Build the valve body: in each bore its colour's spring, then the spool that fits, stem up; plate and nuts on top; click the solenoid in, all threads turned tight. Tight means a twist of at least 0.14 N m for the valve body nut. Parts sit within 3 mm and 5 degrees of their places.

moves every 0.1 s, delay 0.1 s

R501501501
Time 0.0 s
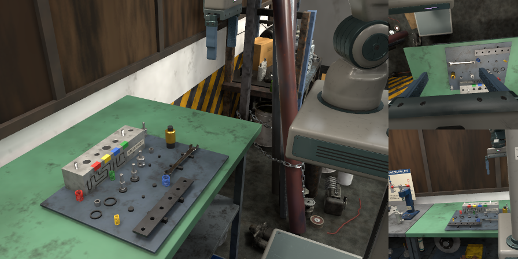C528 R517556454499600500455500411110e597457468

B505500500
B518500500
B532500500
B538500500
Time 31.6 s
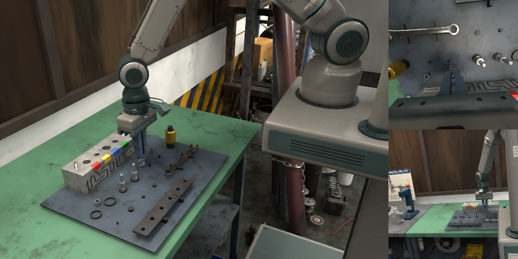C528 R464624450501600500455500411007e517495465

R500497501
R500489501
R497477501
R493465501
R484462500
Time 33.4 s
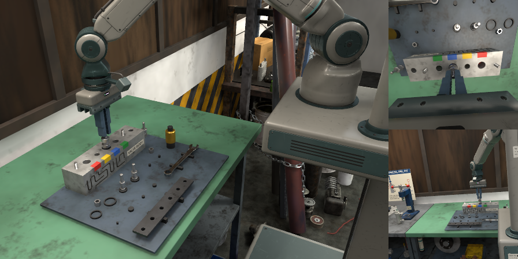C528 R442609449501600500455500411007e514499467

R501506502
R501509501
R501513501
R501513501
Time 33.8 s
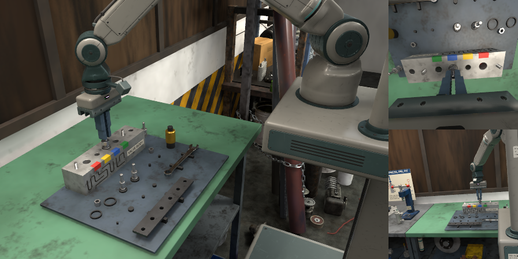C528 R442612449501600500455500411007e513501467

R501512501
R501510501
hold
hold
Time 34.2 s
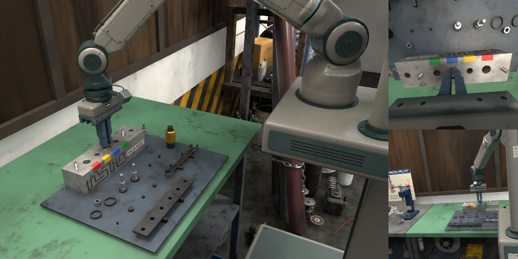C528 R442616449501600500455500411007e511503466

hold
hold
R501502501500500500513
hold
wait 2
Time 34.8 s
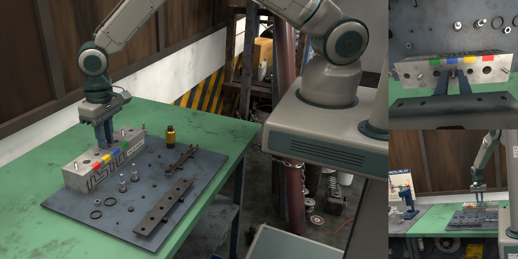C528 R442617449501600500455500411020e511504466

R501495501
R501486500
R511482493
R528486481
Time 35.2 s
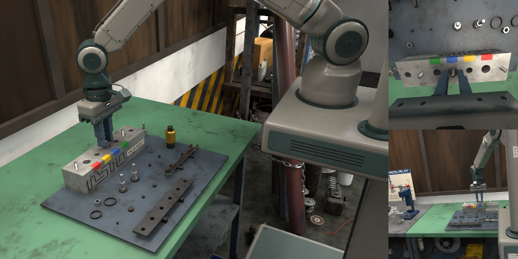C528 R442614449501600500455500411020e512502466

R540495472
R543504469
R536511475
R523513484
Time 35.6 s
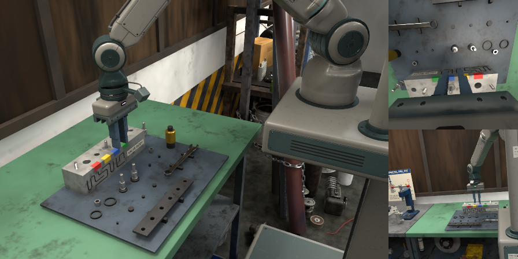C528 R456611438500600500455500410020e519493461

R512511493
hold
hold
R501500501
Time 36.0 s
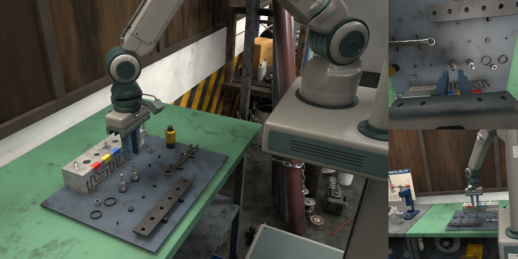C528 R462615434501600500455500410020e521492457

hold
R501503501
R501507501
R501513501
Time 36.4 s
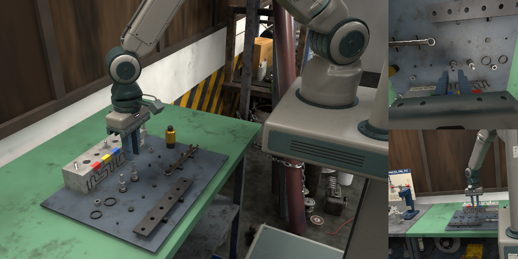C528 R462616434501600500455500411020e520493457

R500519501
R500520501
R501516501
R501508501
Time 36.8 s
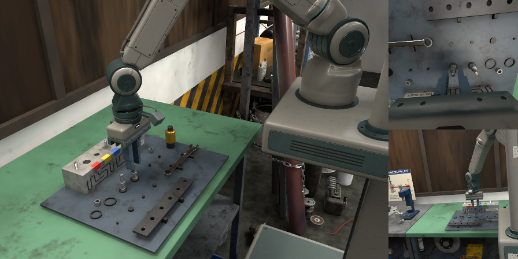C528 R462623434501600500455500411020e517497457

hold
R501501502
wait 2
R501501501500500500480
hold
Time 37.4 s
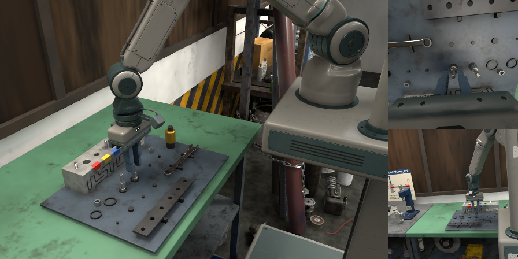C528 R462624434501600500455500411020e517498456

hold
hold
R500496501
R500488501
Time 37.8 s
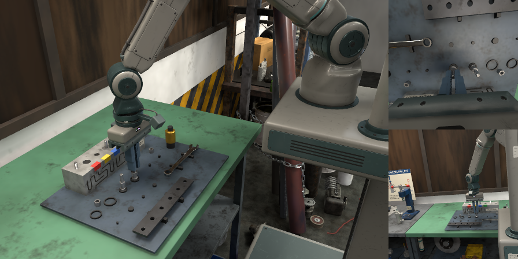C528 R462624434501600500455500411006e517498456

R497476506
R492466515
R485464525
R479470533
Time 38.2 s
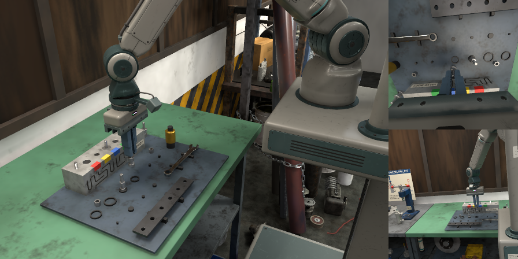C528 R459611439500600500455500410006e521491461

R476481539
R475491540
R480499534
R487505523
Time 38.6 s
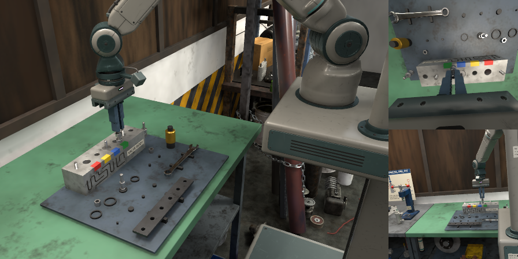C528 R449606453501600500455500411006e519492468

R494507512
R498505505
hold
hold
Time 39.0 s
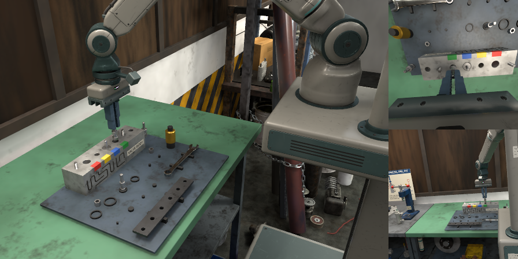C528 R446608457501600500455500411006e516495471

hold
R500502501
R500505502
R499506502
R499506502
R500506501
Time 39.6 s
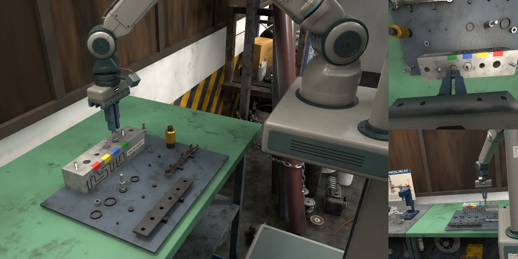C528 R446609457501600500455500411006e516496471

R501508501
R501513501
R501513501
R501512501
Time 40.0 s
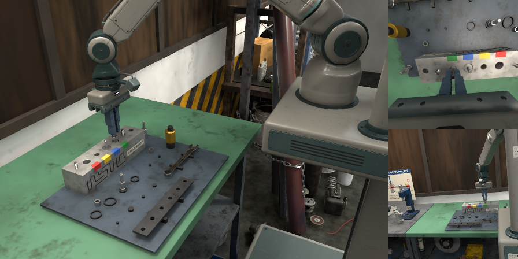C528 R446613458501600500455500411006e514499471

R501510501
hold
R501502501
hold
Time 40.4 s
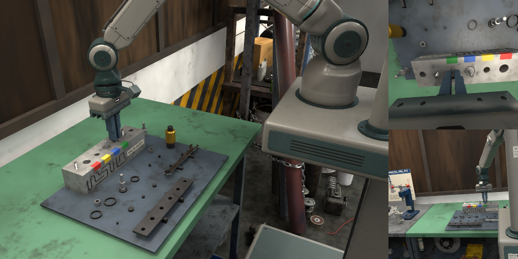C528 R446616458501600500455500411006e513500471

hold
R501501501500500500514
hold
hold
hold
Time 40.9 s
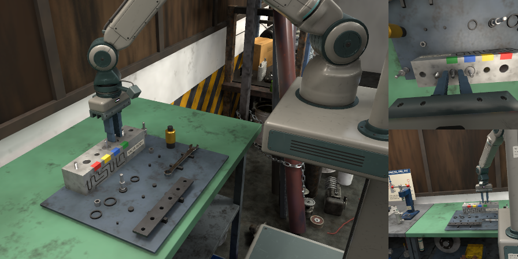C528 R446617458501600500455500411020e513500471

R501496501
R501487502
R506483513
R514486531
R521493545
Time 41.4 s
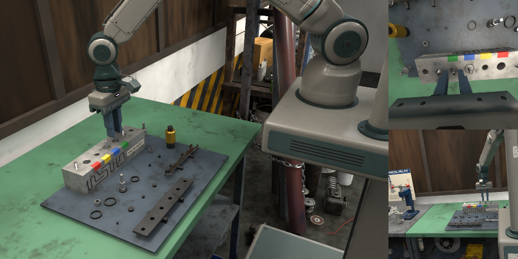C528 R447612459501600500455501410020e515497472

R523499551
R523504550
R522509548499500500500
R518511539
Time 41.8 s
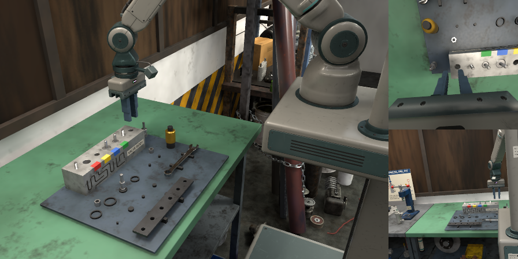C528 R456611479500600500455500411020e520491482

R512512527
R507510513
R503506505
hold
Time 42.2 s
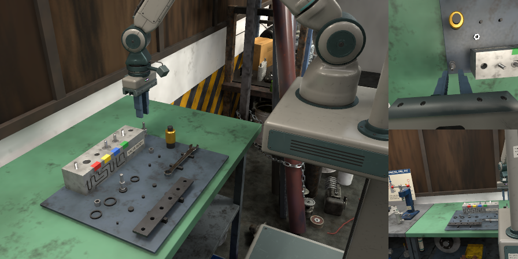C528 R461616491500600499455500410020e520491490

hold
hold
R500504501
R500510502
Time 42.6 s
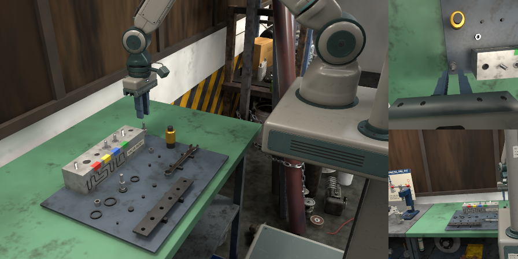C528 R461616491500600500455500411020e520492490

R500517502
R501520501
R501517501
R501512501
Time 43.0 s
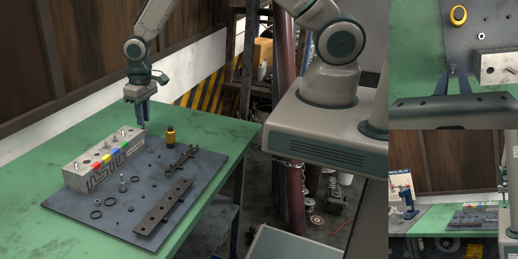C528 R461622491501600499455500411020e518495490

R501506501
hold
hold
R501501501500500500480
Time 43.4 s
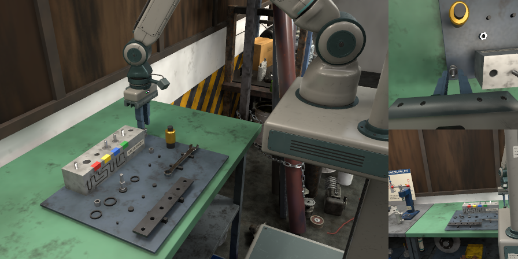C528 R461624491500600500455500411020e516497490

hold
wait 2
R501499501
R500491500
R499480498
